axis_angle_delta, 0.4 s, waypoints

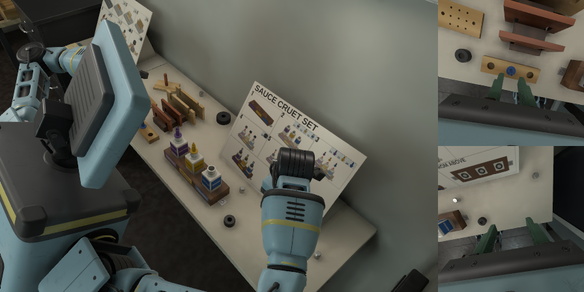R 476 -361 173, 0 1 -100, 1 -100 -1, 62. L 432 294 82, 16 0 -99, 1 -100 0, 30. Base. Camera 82 -590 897, 44 52 -73, 77 -63 1

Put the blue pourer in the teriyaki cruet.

right position: 0.0 0.0 0.0
left position: 0.8 0.0 -4.0
base: 0.0 0.0 0.0
